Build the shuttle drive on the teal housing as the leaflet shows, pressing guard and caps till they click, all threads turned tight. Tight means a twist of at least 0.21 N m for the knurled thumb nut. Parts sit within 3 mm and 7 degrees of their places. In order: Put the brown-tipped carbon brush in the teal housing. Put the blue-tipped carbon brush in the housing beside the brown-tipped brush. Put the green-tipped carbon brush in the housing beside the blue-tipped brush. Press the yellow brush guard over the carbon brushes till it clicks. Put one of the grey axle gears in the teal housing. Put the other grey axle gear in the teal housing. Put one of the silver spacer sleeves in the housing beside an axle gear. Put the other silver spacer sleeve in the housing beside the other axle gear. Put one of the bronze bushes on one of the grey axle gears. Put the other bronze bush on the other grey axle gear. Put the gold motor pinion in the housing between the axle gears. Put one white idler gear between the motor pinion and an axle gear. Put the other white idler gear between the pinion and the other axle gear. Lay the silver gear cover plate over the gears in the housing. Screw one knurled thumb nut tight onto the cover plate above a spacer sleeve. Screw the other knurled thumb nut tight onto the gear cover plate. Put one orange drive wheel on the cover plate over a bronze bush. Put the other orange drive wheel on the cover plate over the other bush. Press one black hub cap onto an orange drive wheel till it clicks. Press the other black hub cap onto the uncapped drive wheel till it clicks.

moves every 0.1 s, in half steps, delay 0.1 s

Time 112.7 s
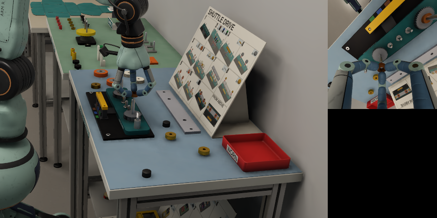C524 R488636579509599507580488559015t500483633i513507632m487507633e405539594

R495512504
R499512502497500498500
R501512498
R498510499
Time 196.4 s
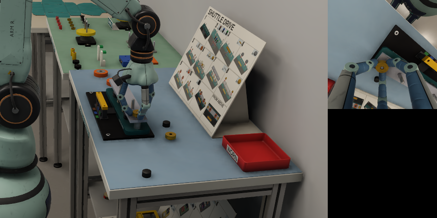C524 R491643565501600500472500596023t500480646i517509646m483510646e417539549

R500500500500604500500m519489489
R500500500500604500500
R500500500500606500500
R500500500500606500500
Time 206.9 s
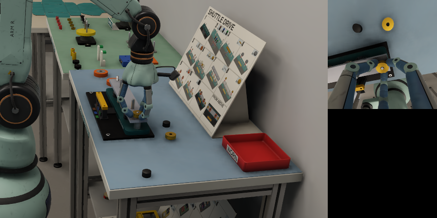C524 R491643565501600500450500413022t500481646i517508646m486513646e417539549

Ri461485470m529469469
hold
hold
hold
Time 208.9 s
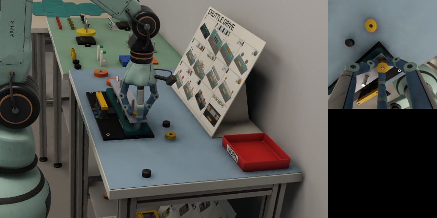C524 R491643565501600500418501443022t500481646i518508646m483509646e417539549

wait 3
R498496499
Rt501529483i459487469m534477470
hold
hold
R500496500500510500500
R500496500500518500500i458488469m534478470
R500496497500520500500
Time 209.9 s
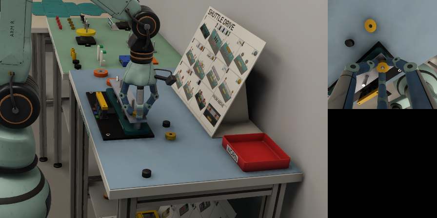C524 R491643565501600500415501447022t500482646i518508646m484509645e417539549

R500496497500520500500
R498496499500520500500
R498496499500520500500
Rt501528483i457489468m533475469
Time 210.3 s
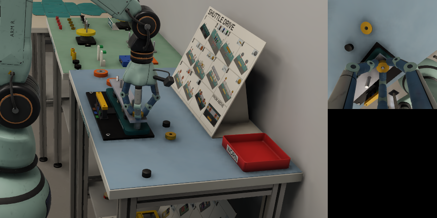C524 R491643565501600500409501458022t500482646i518507646m484511645e417539549

R498496499500506500500
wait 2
Rt501528484i456490468m533474469
hold
Rt501527483i456491467m533474468
Rt501527483
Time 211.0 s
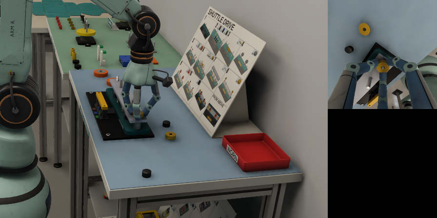C524 R491643565501600500408501461022t500482646i518507646m484511645e417539549

Rt501521488i463490475m527479478
Rt500508497i487496495m510492495
Rt500499500i501500500m499500500
Rt500497500i502502500m497501500
Rt500496500i503504500m496502500
Rt500493500i504507500m493503500
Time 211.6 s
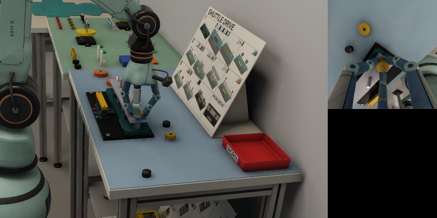C524 R491643565501600500408501462028t500478646i521508647m482512646e416539549

Rt500493500
Rt500496500i502504500m496501500
R500498500
R500486500500498500500
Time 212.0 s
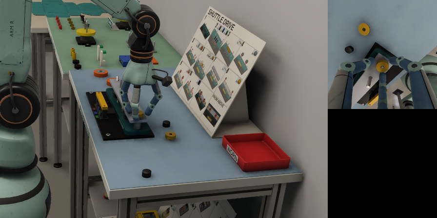C524 R491643565501600500407501462040t500472646i525514647m476514646e416539549

R500476500500492500500
R501476498500468500500
R504482498500444500500
R507484500500432500500
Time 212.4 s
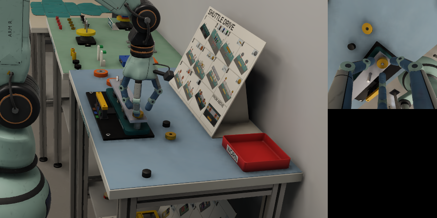C524 R491639565501600500412501452040t500472646i525514647m476514646e414539548

R509486501500430500500
R510488500499432502500
R514490498500432500500
R517492497502430501500
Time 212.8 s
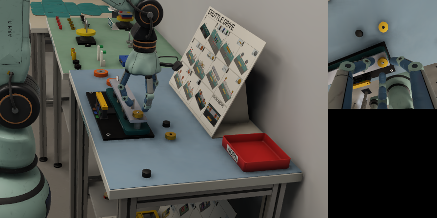C524 R493636565501600499448500415040t500472646i525514647m476514646e415539549

R517494497502430501500
R517498497500432500500
R516500499500430500500
R517500500500430500500
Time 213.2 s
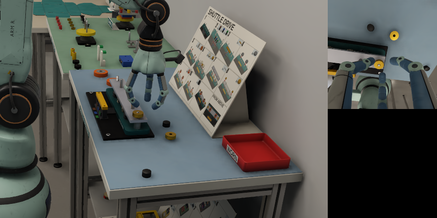C524 R497634564500600500498500400040t500472646i525514647m476514646e418539550

R518500498500432500500
R517500497501432498500
R517500497501430498500
R518500498500430500500
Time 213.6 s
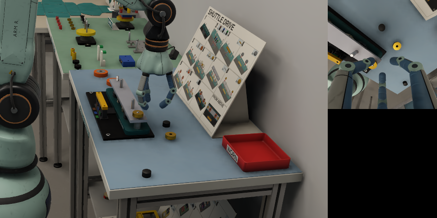C524 R500634564500600500549500413040t500472646i525514647m476514646e421539550

R518500498500432500500
R518502498500432500500
R517502497500430500500
R517502497500430500500
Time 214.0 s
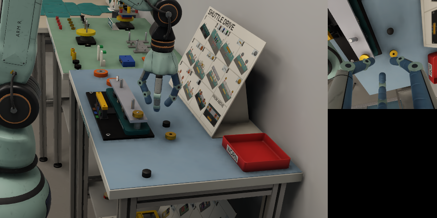C524 R504634563500600500586500449040t500472646i525514647m476514646e425540551

R518502498500430500500
R516504499500430500500
R516508499500430500500
R516508499501430498500
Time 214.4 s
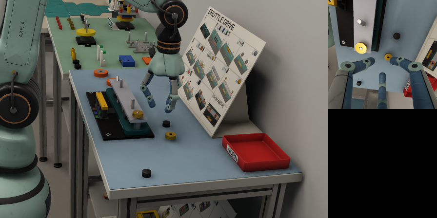C524 R508635563500600499600500501040t500472646i525514647m476514646e429540552

R516508499503432500500
R514510498500432500500
R512514496500430500500
R510514500500430500500
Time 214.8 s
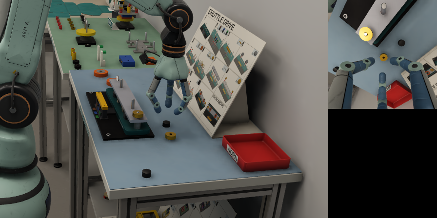C524 R512637563500600500586500551040t500472646i525514647m476514646e432541552

R508514499500430500500
R508514499500432500500
R508516499501432498500
R506516499501430498500
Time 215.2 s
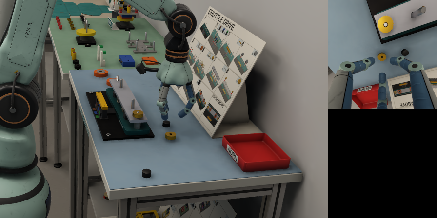C524 R514641562500600500542500591040t500472646i525514647m476514646e436542553

R503518500500430500500
R503518500500432500500
R503518500500434500500
R500520500500452500500
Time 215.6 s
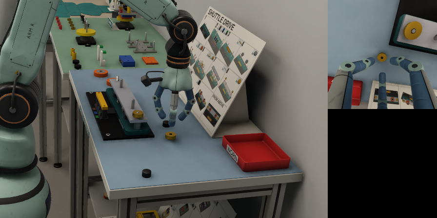C524 R515645562500600500490500600040t500472646i525514647m476514646e439542553

R500524500500472500500
R500516500500488500500
hold
hold
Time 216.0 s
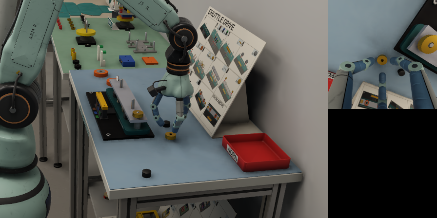C524 R515648562500600500472500596040t500472646i525514647m476514646e440543553

hold
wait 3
R500502500
hold
hold
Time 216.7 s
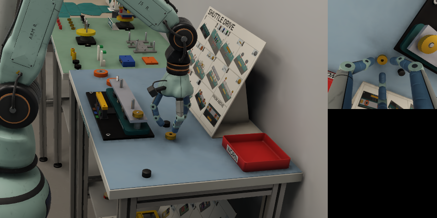C524 R515648562500600500472500596040t500472646i525514647m476514646e440543553

hold
R500510500
R498522499
R498528499
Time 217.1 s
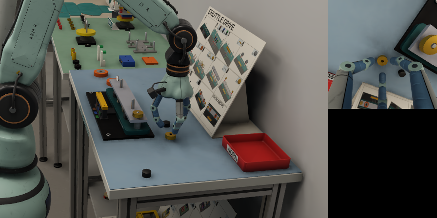C524 R515650562500600500472500596040t500472646i525514647m476514646e441543553

R498530499
R498526499
R500518500
R500508500
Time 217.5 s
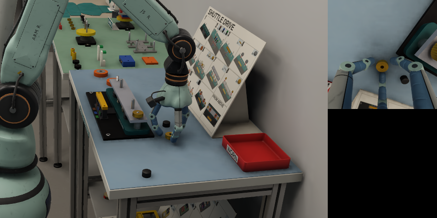C524 R515656562500600500472500596040t500472646i525514647m476514646e444544554

hold
hold
Rt500505500i495497500m503498501
hold
Rm504498500
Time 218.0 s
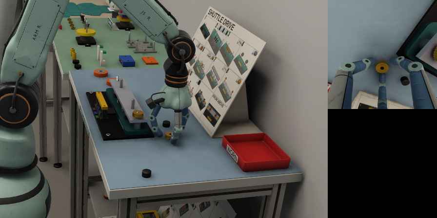C524 R515657562500600500472500596036t500474646i523513647m477513647e444544554

Rt500505500i495497500m505497500
Ri495497500m505497500
Rt500504500i495497500m505497500
Rt500502499i496498498m504498498
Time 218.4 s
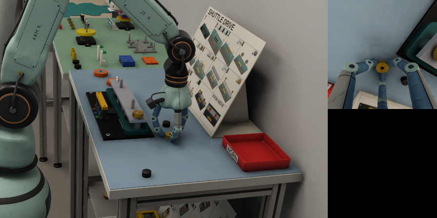C524 R515656562500600500472500596027t500479647i518510647m481511647e444544554

Rt500509496i489494494m512493494
Rt500515493i482489489m519489489
Rt500516492i480488488m521488488
R500492500
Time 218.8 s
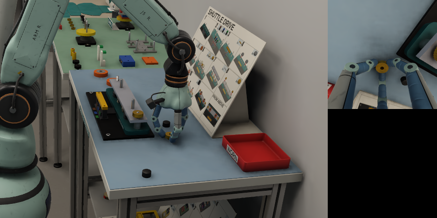C524 R515657562500600500472500596024t500480646i517510646m482510646e444544554

R500476500m520489489
R498450503500496500500
R495424511500492500500
R486412527500488500500
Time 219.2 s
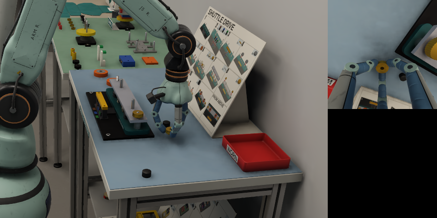C524 R514649562500600500470500595023t500480646i516510646m482510646e439542553

R472416546500486500500
R460432567500484500500
R451458580502486501500
R445478588500486503500
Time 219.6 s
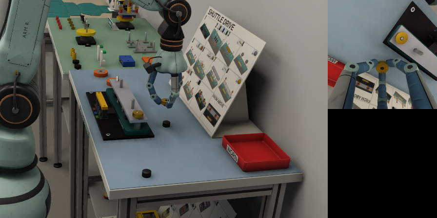C524 R507632574501600499460501592023t500480646i516510646m482510646e428540551

R444492593500486503500
R442500596502486501500
R442502593502486501500
R442502593502486501500
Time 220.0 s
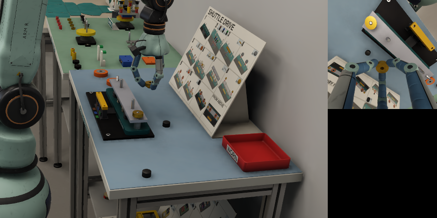C524 R495630594501600499451501587023t500480646i516510646m482510646e427540549

R443502595502486501500
R442502596502484501500
R443502595502484501500
R444504593503486502500
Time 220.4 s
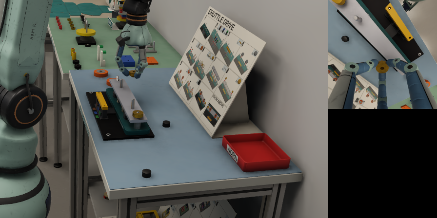C524 R482630615501600499441502581023t500480646i516510646m482510646e431541552

R447510590502488504500
R459518569502490501500
R476532537502494501500
R491530513
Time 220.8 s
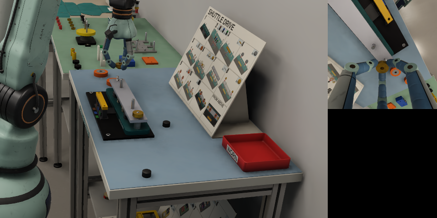C524 R473632630501600499435501576023t500480646i516510646m482510646e435542558

R498516503502498501500
hold
hold
hold
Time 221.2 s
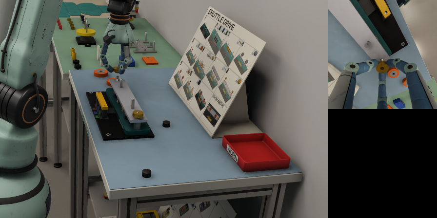C524 R472636632500600500434500575023t500480646i516510646m482510646e436542560

hold
R502504501
R503510502
R502514501
R500512500i482487489m521490488
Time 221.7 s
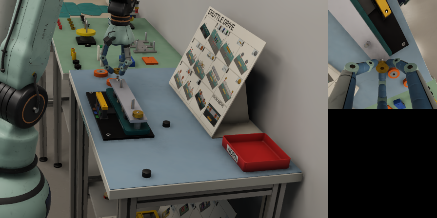C524 R472638632500600500434500575023t500480646i516510646m482510646e436543561

R500512500
R500512500
R500508500
Rm519489489
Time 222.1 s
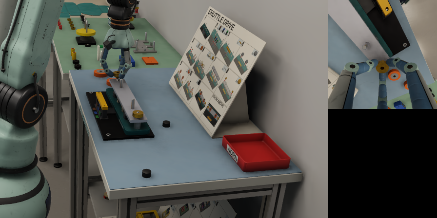C524 R472640632500600500434500575023t500480646i517509646m483511646e437543562

hold
hold
R500504500
R500508500
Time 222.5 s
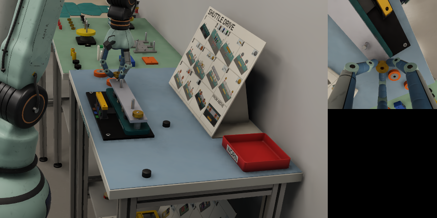C524 R472641632500600500434500575023t500480646i517509646m483510646e437543562

R500510500
R500510500
hold
Ri481489489m519489489
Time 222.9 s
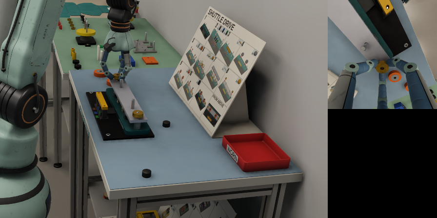C524 R472642632500600500434500575023t500480646i517509646m483510646e437543562

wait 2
R500504500500512500500
R500504500500530500500
R500504500500560500500
R500504500500590500500
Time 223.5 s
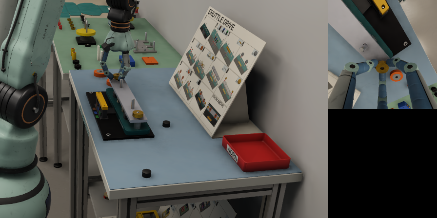C524 R472642632500600500442500581023t500480646i517509646m483510646e437543562

R500504500498604499500
R500504500497606500500
R500504500499606502500m518488489
R500504500500606500500
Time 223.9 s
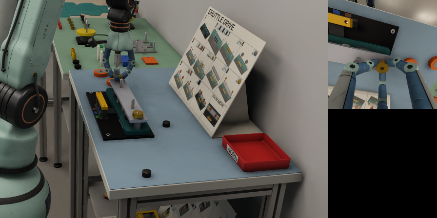C524 R472642633500600500510500599023t500480646i517509646m483510646e437543562

R498502499498606499500
R498502499498606499500
R501504498500606500500
R500502497500606500500
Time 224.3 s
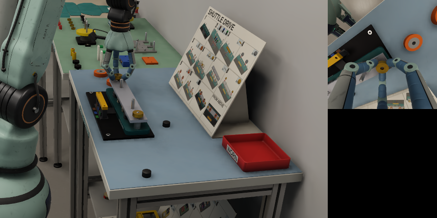C524 R472642633500600500584500554023t500480646i517509646m483510646e437543562

R498502499498606499500
R498504499497606500500
R498502499500606500500
R498502499500606500500i480489489m518488490
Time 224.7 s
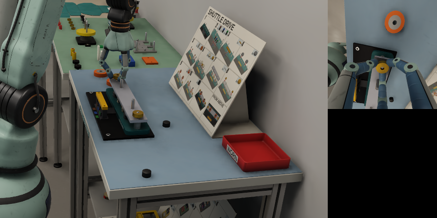C524 R472642633500600500597500477023t500480646i517509646m483510646e437543562

R498502499498606499500
R498502499497608500500
R498502499499606502500
R498502499500608500500
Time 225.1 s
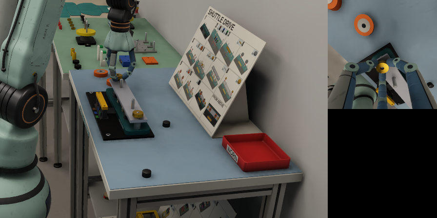C524 R472642633500600500560500420023t500480646i517509646m483510646e437543562

R498502499498606499500
R498502499498600499500
R498502499500562500500
hold
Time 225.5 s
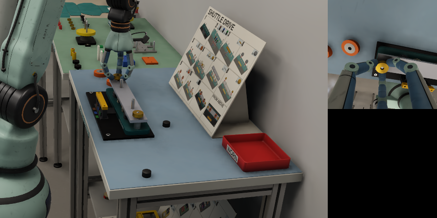C524 R472642632500600500481500402023t500480646i517509646m483510646e437543562

R498502499499504502500
hold
hold
R497502500500494500500t500512495i485492492m514491493
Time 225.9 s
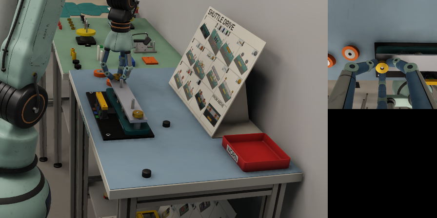C524 R472642632500600500477500403023t500480646i517509646m482510646e437543562

R497502500500482500500t500504499i495497498m505497498
R498502499500446500500t500499500i501500500m499501500
R498502499500410500500t500497500i503501500m498502500
R498502499502394501500m498502500
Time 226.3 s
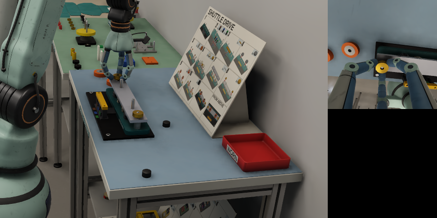C524 R472642632500600500506500400026t500478646i518510646m481510646e437543562

R500502500502392501500
R500500500500392500500t500499500
R499500502500392500500t500500499
R499500502502392501500
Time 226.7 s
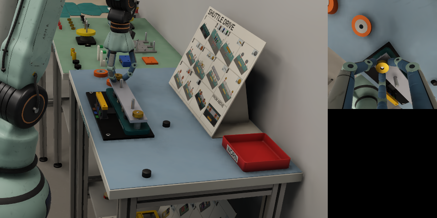C524 R472643632500600500570500429030t500477646i520511646m480511646e437543562

R500500500502390501500t500501500
R501500498500392500500
R500500500500392500500
R500500500502392501500
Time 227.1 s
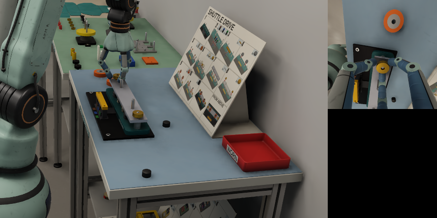C524 R472643632500600500600500503030t500477646i520511646m479512646e437543562

R500500500502392501500
R500500500500392500500
R500500500500392500500
R500500500500392500500
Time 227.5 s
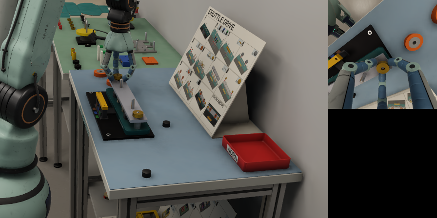C524 R472643632500600500565500576030t500477646i520511646m479512646e437543562

R500498500502390501500t500499500i501501500
R500500500502392501500t500498500i502501500m499501500
R500500500500392500500
R500500500500390500500i501501500
